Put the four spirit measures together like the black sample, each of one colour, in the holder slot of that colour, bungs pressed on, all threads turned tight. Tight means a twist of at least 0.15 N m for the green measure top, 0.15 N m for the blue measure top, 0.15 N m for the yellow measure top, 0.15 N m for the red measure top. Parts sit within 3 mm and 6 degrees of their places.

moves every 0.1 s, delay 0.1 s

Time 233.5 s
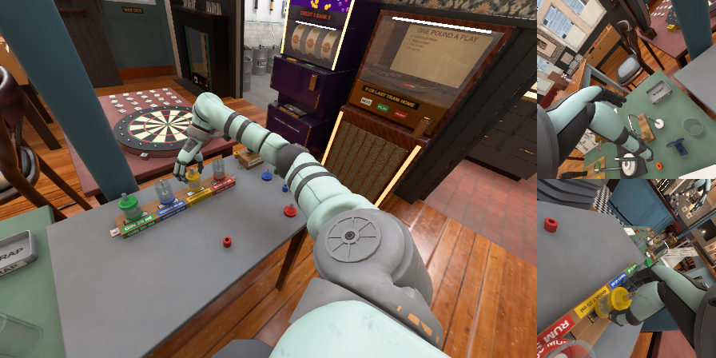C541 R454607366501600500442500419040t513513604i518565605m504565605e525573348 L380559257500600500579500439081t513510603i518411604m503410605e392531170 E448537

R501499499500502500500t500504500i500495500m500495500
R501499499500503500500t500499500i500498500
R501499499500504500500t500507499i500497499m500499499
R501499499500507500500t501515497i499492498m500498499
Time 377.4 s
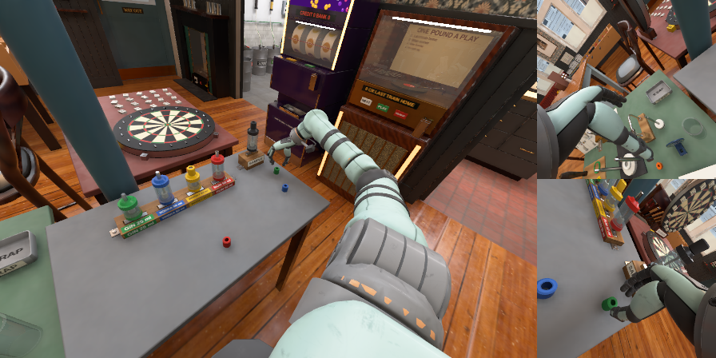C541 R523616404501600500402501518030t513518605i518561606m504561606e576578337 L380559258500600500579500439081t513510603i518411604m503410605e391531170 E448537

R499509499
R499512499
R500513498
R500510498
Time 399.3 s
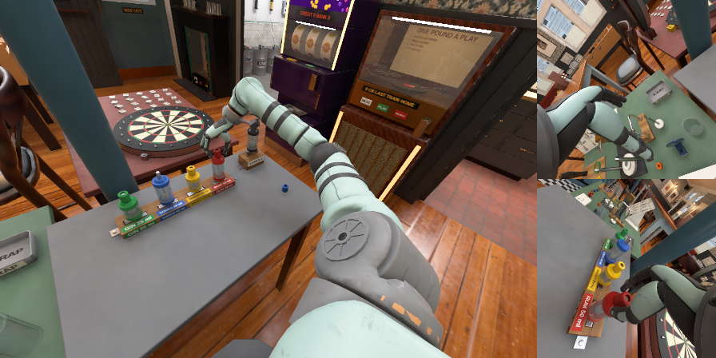C541 R470595381500600498406499465030t513518604i518560605m503561605e546571349 L380559258500600500579500439081t513510603i518411604m503410605e392531170 E448537

R501491499
R502484498
R504477498500501500500
R509477498
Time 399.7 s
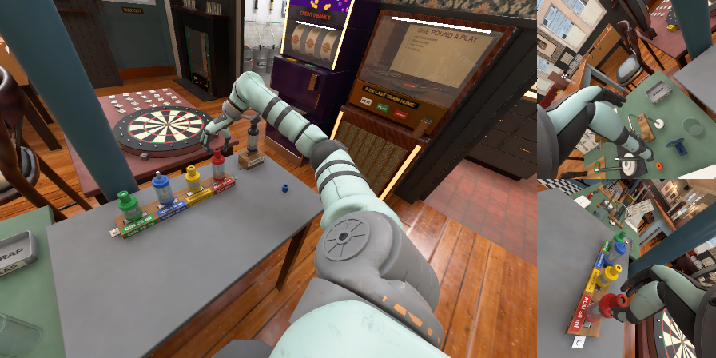C541 R471590381500600498406499466030t513518604i518560605m503561605e546569350 L380559258500600500579500439081t513510603i518411604m503410605e392531170 E448537

R517482498500501500500
R527490499501502500500
R535500498500503500500
R540508498500504500500
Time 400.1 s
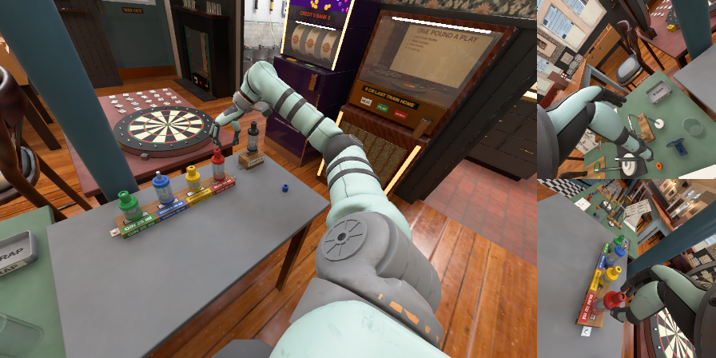C541 R480585381500600500405500468030t513518604i518560605m503561605e554564349 L380559258500600500579500439081t513510603i518411604m503410605e392531170 E448537

R544514498500504500500
R545519497500503500500
R544523497500503499500e534509482
R543525498500504499500e529514482
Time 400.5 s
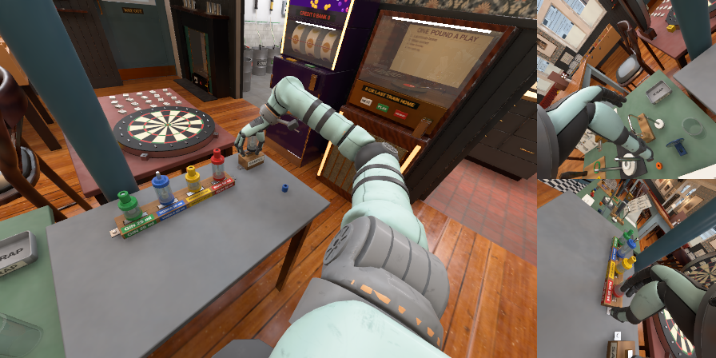C541 R498592381499600500403499474030t513518604i518560605m503561605e571564343 L380559258500600500579500439081t513510603i518411604m503410605e391531170 E448537

R541527498500504500500
R540528497500503499500
R540528497500503499500
R536526498500503499500
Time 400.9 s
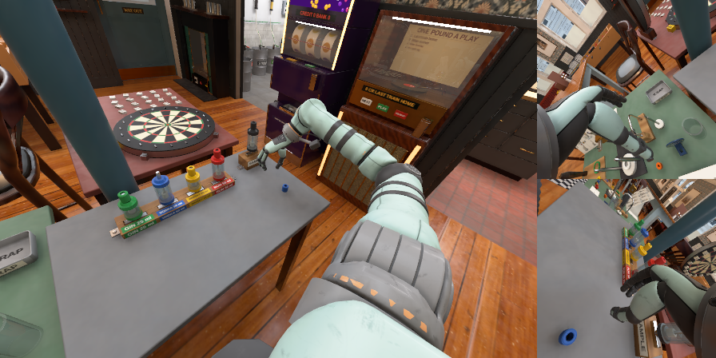C541 R516604380499600500402499479030t513518604i518560605m503561605e584571334 L380559258500600500579500439081t513510603i518411604m503410605e391531170 E448537

R529523498500503499500
R522519498
R515515498500501499500
R509510499
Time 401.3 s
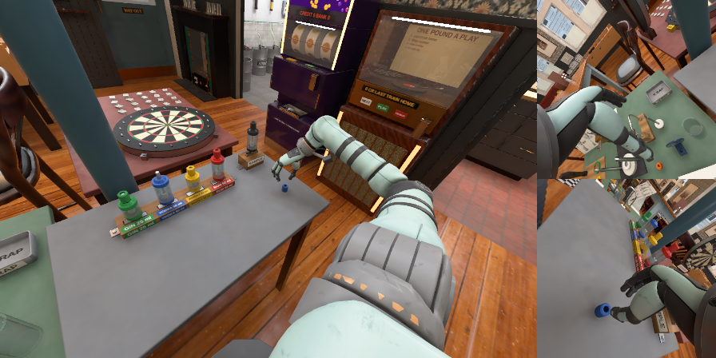C541 R528614380500600500402500483030t513518604i518560605m503561605e590577327 L380559258500600500579500439081t513510603i518411604m503410605e391531170 E448537

R504503499
hold
hold
R500503498
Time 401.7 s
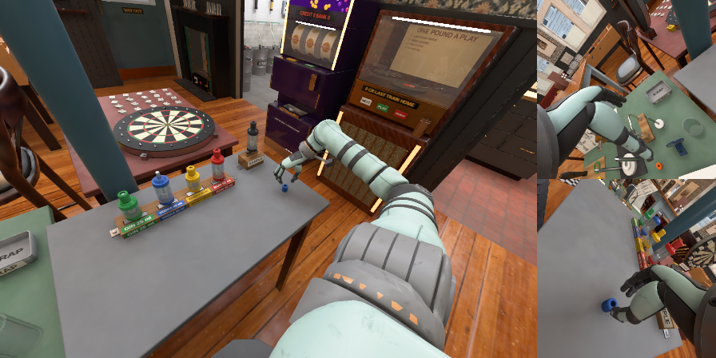C541 R530617380500600500401500483030t513518604i518560605m503561605e591578326 L380559258500600500579500439081t513510603i518411604m503410605e391531170 E448537

R500508499
R500512499
R500514499
R501511499
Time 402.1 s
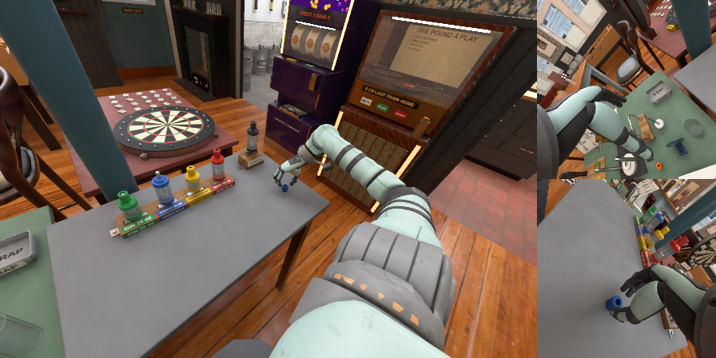C541 R529621380500600500401500483030t513518604i518560605m503561605e590581325 L380559258500600500579500439081t513510603i518411604m503410605e391531170 E448537

R501507498
R500503498
hold
hold
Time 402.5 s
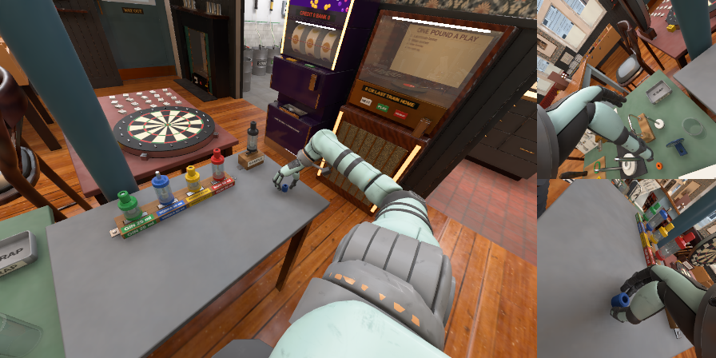C541 R530625380500600500401500483030t513518604i518560605m503561605e589583325 L380559258500600500579500439081t513510603i518411604m503410605e391531170 E448537

Rt500502500i500497500m500497500
Rt500504500i500495500m500495500
hold
Rt500504500i500495500m500495500
Rt500503500i500495500m500495500
Rt499503500i500495500m500495500
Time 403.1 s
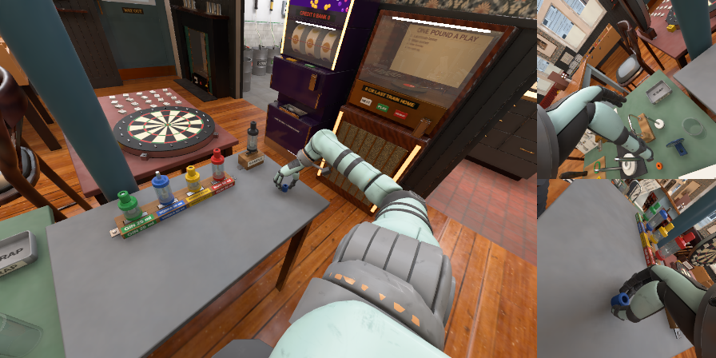C541 R530625380500600500401500483022t513522604i518556605m503556605e589583325 L380559258500600500579500439081t513510603i518411604m503410605e391531170 E448537

Rt499503500i500495500m500495500
Rt500499500i500500499m500495500
Rt500504499i500497499m500499499
Rt501513497i499492497m500498498
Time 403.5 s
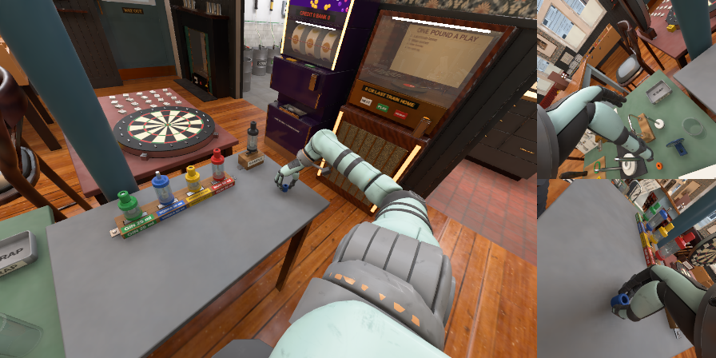C541 R530625380500600500401500483017t512522605i518552606m503551606e589583325 L380559258500600500579500439081t513510603i518411604m503410605e391531170 E448537

Rt502517495i499490497m500497498
hold
Ri499489497m501495499
Rm501495498
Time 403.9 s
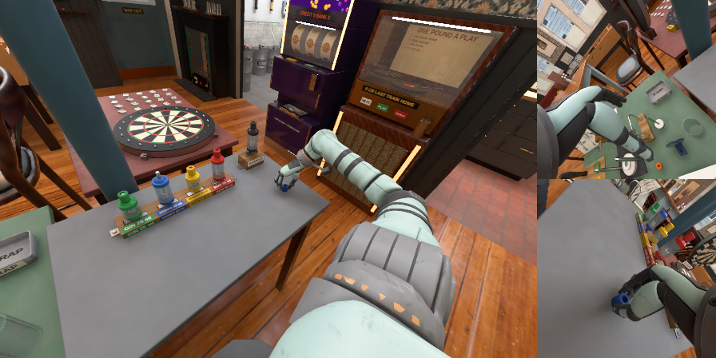C541 R530625380500600500401500483015t513524604i518552605m503551605e589583325 L380559258500600500579500439081t513510603i518411604m503410605e391531170 E448537

R500499499t501514496i500488496
Rt501513496
hold
R500494499t501514496i499489496
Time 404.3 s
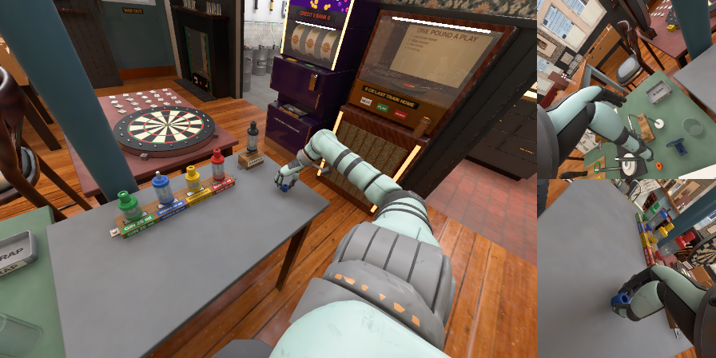C541 R530625380500600500401500483014t513524604i518551605m504550605e589583325 L380559258500600500579500439081t513510603i518411604m503410605e391531170 E448537

R497489498
R489486495
R479484492
R470481489
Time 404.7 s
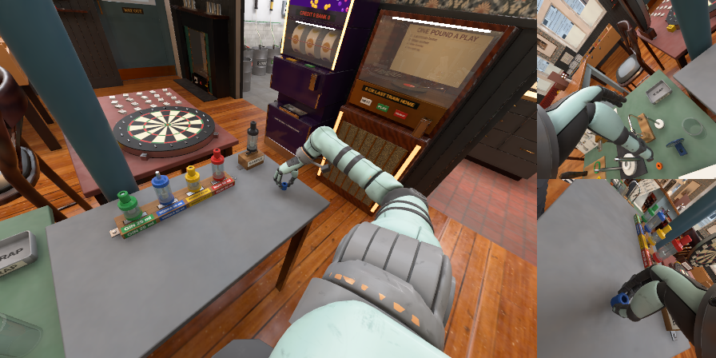C541 R527621379500600500401500483014t513524604i518551605m504550605e589581325 L380559258500600500579500439081t513510603i518411604m503410605e391531170 E448537

R463480487
R459479485t502516495e486495514
R457478485t502518494i499488495
R456479485t502520494i499486495m500495498
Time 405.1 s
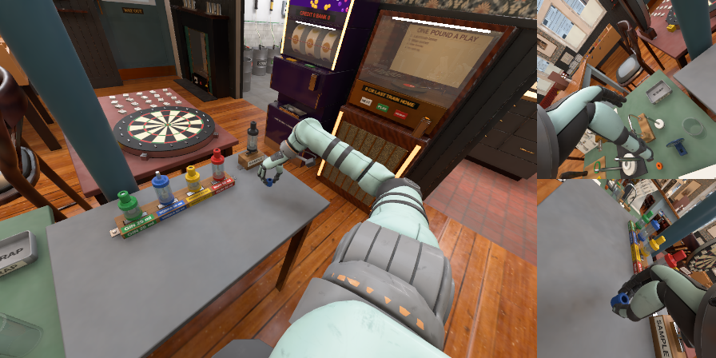C541 R512613374501600500401501483014t513524604i518551605m504550605e585578330 L380559258500600500579500439081t513510603i518411604m503410605e391531170 E448537

R456479484t502521493i499486494m500494498
R456479485
R455479485
R455480485
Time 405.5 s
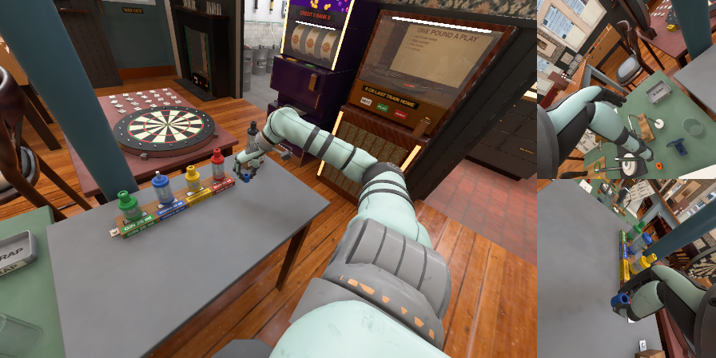C541 R492605368501600500401501483014t512525604i519551605m503550605e576573338 L380559258500600500579500439081t513510603i518411604m503410605e391531170 E448537

R455480485e465500516
R455480485e462503514
R455480484
R455480484
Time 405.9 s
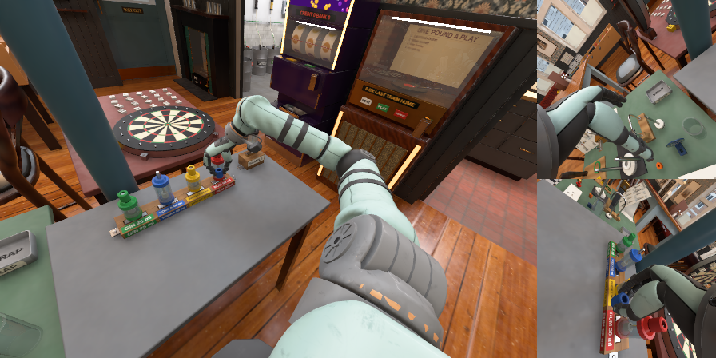C541 R472597362501600500401501483014t512524604i519551605m503550605e561571346 L380559258500600500579500439081t513510603i518411604m503410605e392531170 E448537

R455481485
R456482485
R458484485
R464486487500500501500
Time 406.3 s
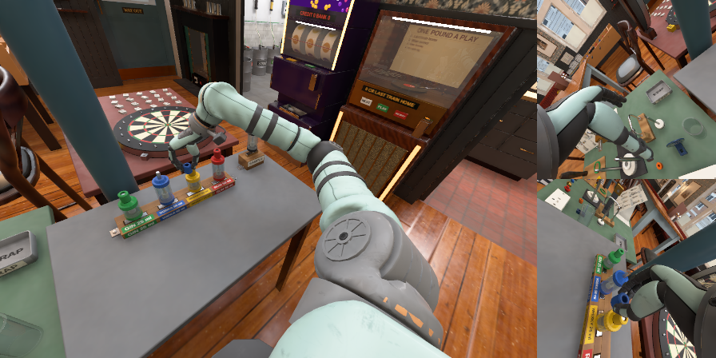C541 R452590356501600500401501483014t512524604i519551605m503550605e542570350 L380559258500600500579500439081t513510603i518411604m503410605e392531170 E448537

R471489490t504520493
R479493492
R487497494
R494498497t503517494i498487495m500496498
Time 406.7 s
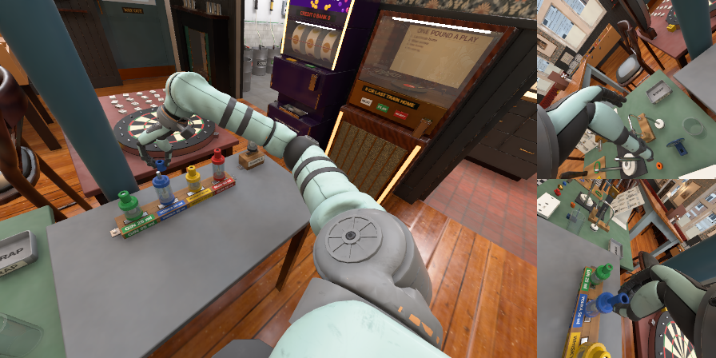C541 R439586351501600500401501483014t513524604i519551605m503550605e529568350 L380559258500600500579500439081t513510603i518411604m503410605e392531170 E448537

Rt502514495i498489496m500497498
hold
R501499499
Rt502515496
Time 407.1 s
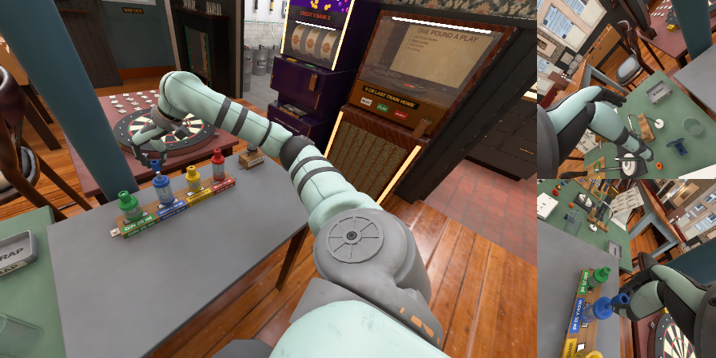C541 R437585351500600500401500483014t513524604i517551605m503550605e527568350 L380559258500600500579500439081t513510603i518411604m503410605e392531170 E448537

hold
hold
R501499500499500500500
R501500500498500500500
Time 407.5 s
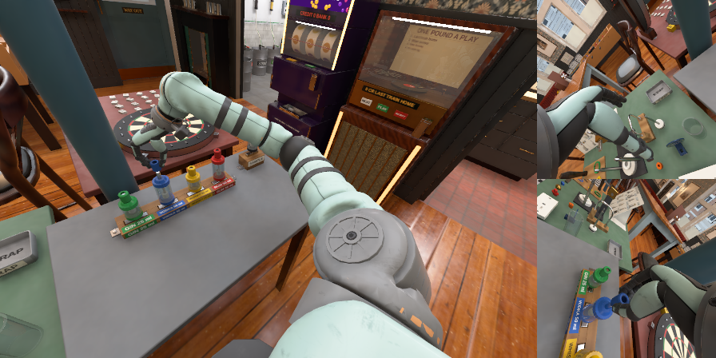C541 R437586351500600500401500483014t514524604i517551605m503550604e527568350 L380559258500600500579500439081t513510603i518411604m503410605e392531170 E448537

R500500500497500500500
hold
R501499499498500500500
R501501499498500500500t500515495m500498499
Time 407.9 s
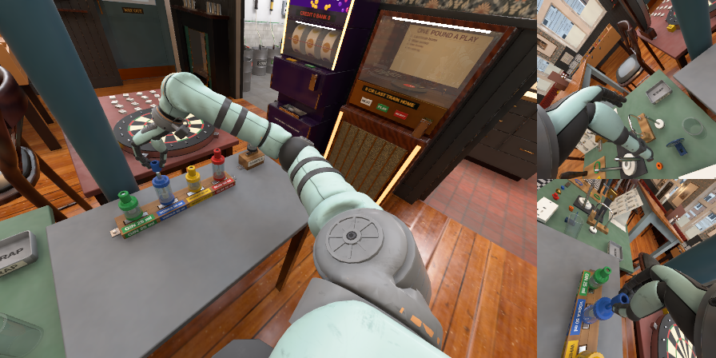C541 R437586351500600497401500483014t514524604i517551605m503550604e527569350 L380559258500600500579500439081t513510603i518411604m503410605e392531170 E448537

R501503500
R501504500499500500500
R500504499
R500504499
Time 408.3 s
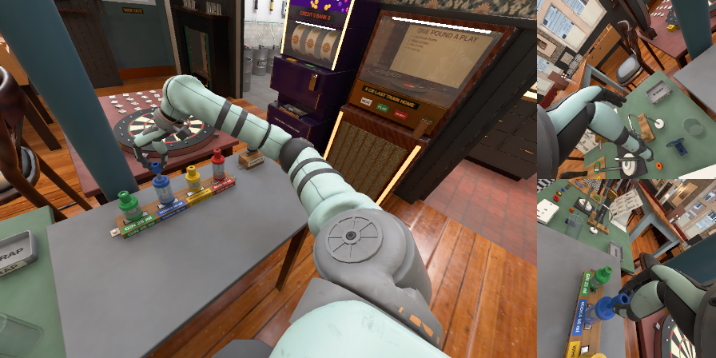C541 R437588351500600494401499483014t512524604i517551605m503550605e527570350 L380559258500600500579500439081t513510603i518411604m503410605e392531170 E448537

R501505499
R501506499
R501507499m501497499
R501508499t502517494i500487495m501496499
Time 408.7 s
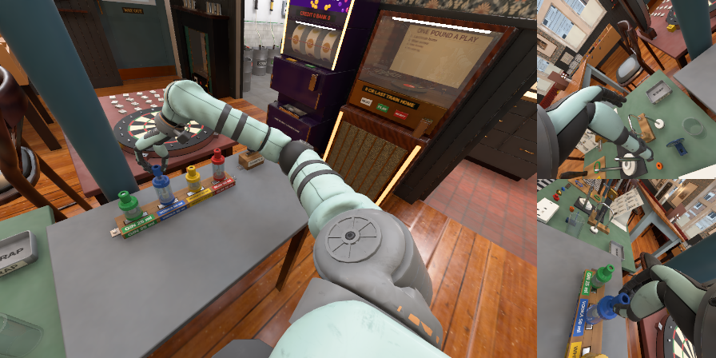C541 R437590351500600494401499483014t512524604i517551605m503550604e527571349 L380559258500600500579500439081t513510603i518411604m503410605e392531170 E448537

R501508500t502519494i500486495
R501508500t502520493i500485494m500495498
R501509499
R501509499m500495499
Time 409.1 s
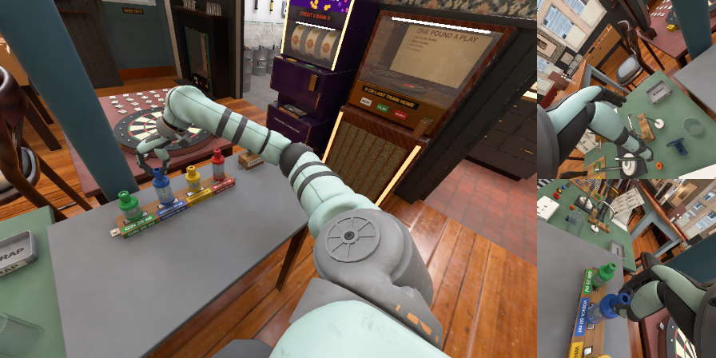C541 R437593351500600494401499483014t512524604i518551605m503550604e527573349 L380559258500600500579500439081t513510603i518411604m503410605e392531170 E448537

R500507500
hold
hold
hold
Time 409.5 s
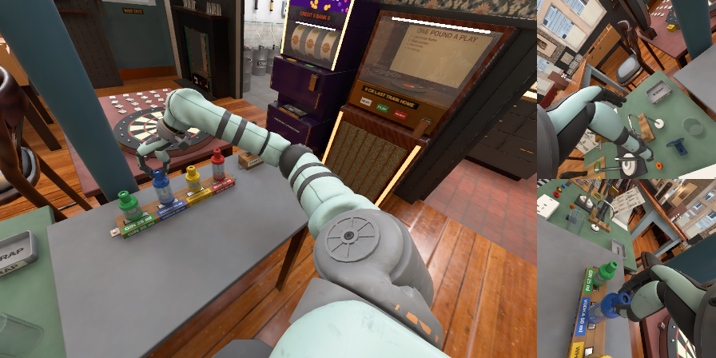C541 R436594351500600494401499483013t512524604i518550605m503550605e527574349 L380559258500600500579500439081t513510603i518411604m503410605e391531170 E448537

R500499500500500500500
Rt504520493
hold
hold
hold
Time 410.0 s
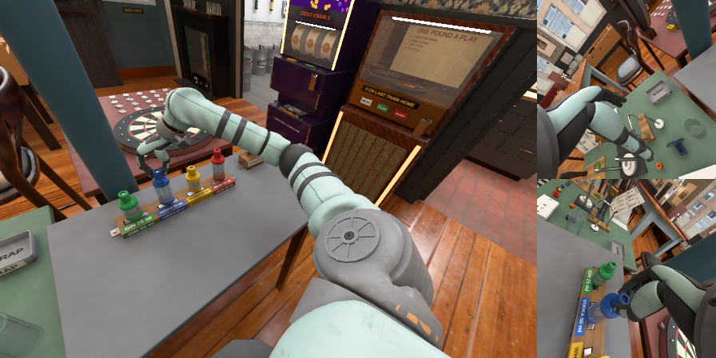C541 R436594351500600494401499483014t512524604i518550605m503550605e527573349 L380559258500600500579500439081t513510603i518411604m503410605e392531170 E448537

R501498499
hold
hold
hold
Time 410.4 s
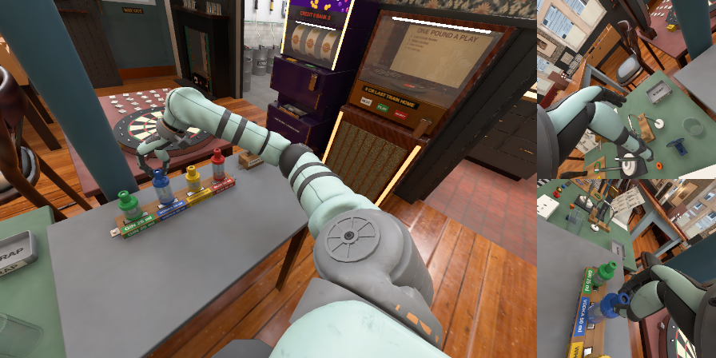C541 R437594351500600494401499483014t512524604i518551605m503550605e527573349 L380559258500600500579500439081t513510603i518411604m503410605e392531170 E448537

hold
R501500499t502513497i499491497m500497499
R501503499t500502500i500498500m500499500
R502504498t500499500i500501500m500501500
R502504499500500499500t500499500i500502500m500502500
Rt500498500i500502500m500503500
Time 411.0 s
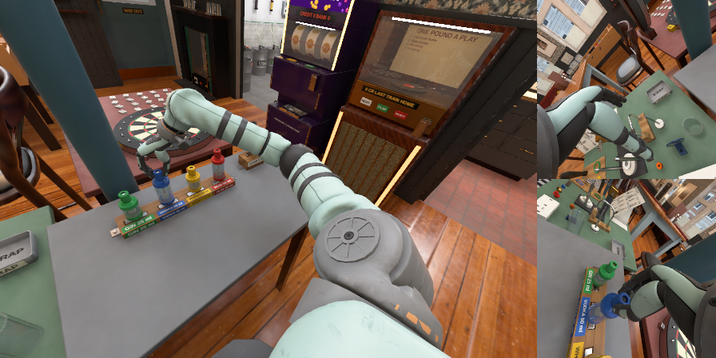C541 R437594351500600494401499483016t512523604i519551605m503550605e528574349 L380559258500600500579500439081t513510603i518411604m503410605e392531170 E448537

Rt500498500i500502500m500503500
R501498499t500493500i500508500m500510500
Rt501488500i500514500m500514500
Rt501484500i499518500m500517500
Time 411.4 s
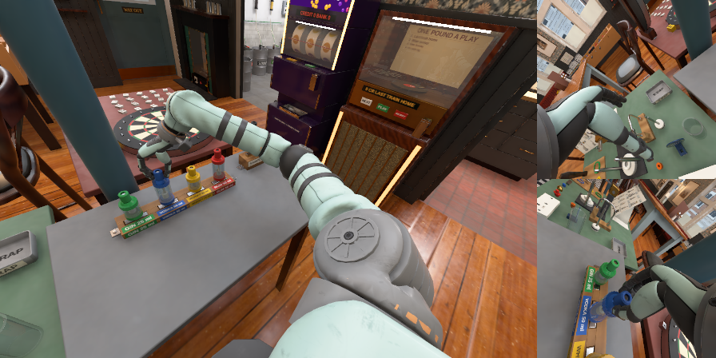C541 R437595351501600494401500483022t512520604i519555605m503555605e528574349 L380559258500600500579500439081t513510603i518411604m503410605e392531170 E448537

Rt501485500i499516500m500516500
Rt500491500
hold
Rm501502500
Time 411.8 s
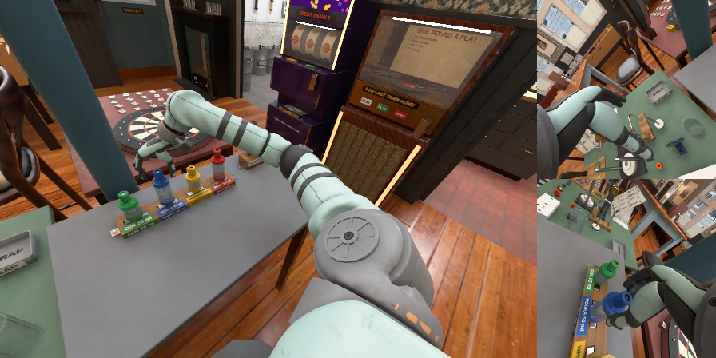C541 R437595351501600494401500483058t513504604i518574606m503574606e528574349 L380559258500600500579500439081t513510603i518411604m503410605e392531170 E448537

hold
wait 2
R500496499
R500492499
R502487498
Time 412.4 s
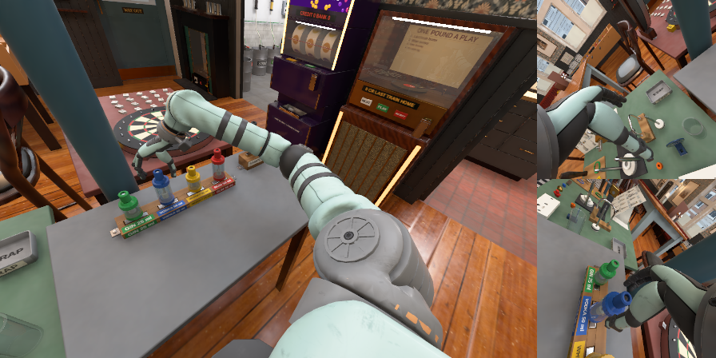C541 R437595351501600494401500483060t512503604i518575605m504575606e528574349 L380559258500600500579500439081t513510603i518411604m503410605e392531170 E448537

R506483494
R510479489
R515477483
R520476479
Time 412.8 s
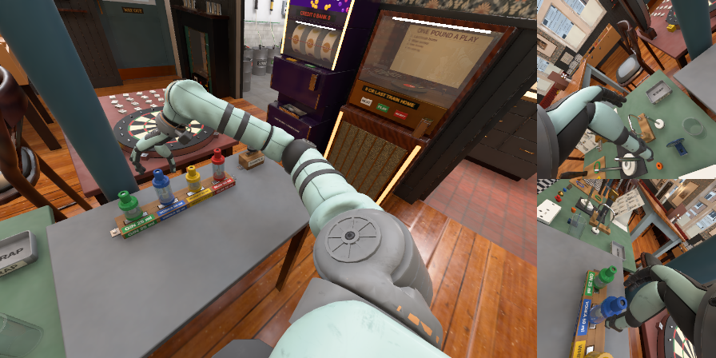C541 R439588349501600494401500483060t512503604i518575605m504575606e529570350 L380559258500600500579500439081t513510603i518411604m503410605e392531170 E448537

R523476476
R523478475
R520483478
R516488482
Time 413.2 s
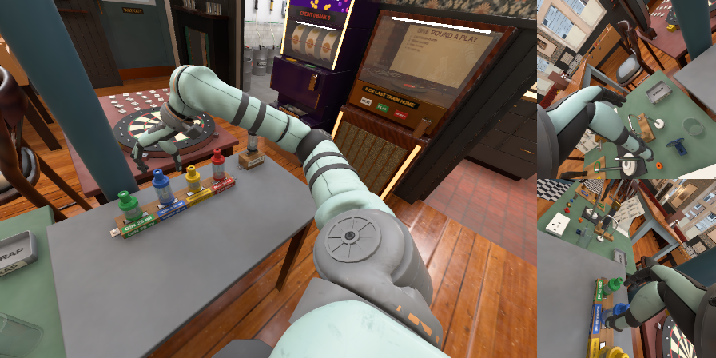C541 R448578339500600495401499483060t512503604i518575605m504575606e538563351 L380559258500600500579500439081t513510603i518411604m503410605e392531170 E448537

R512494487
R508498491
R504499495
hold
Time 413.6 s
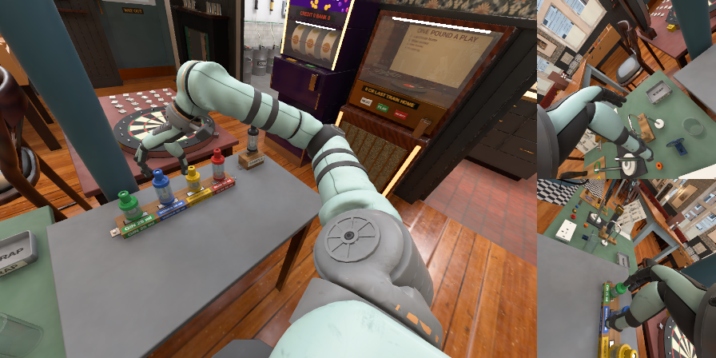C541 R453576333501600494401500483060t512503604i518575605m504575606e542560352 L380559258500600500579500439081t513510603i518411604m503410605e392531170 E448537

R501498499
hold
hold
hold
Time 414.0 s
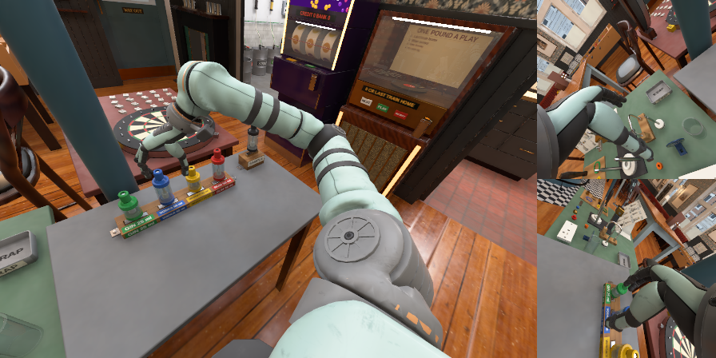C541 R454576333501600494401500483060t512503604i518575605m504575606e543560351 L380559258500600500579500439081t513510603i518411604m503410605e392531170 E448537

hold
hold
hold
hold
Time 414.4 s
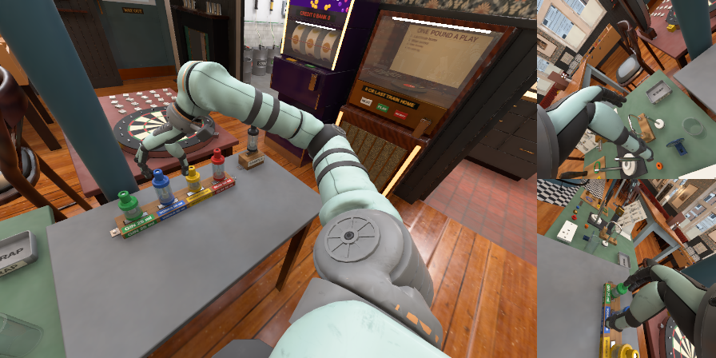C541 R454576333501600494401500483060t512503604i518575605m504575606e543560351 L380559258500600500579500439081t513510603i518411604m503410605e392531170 E448537

done
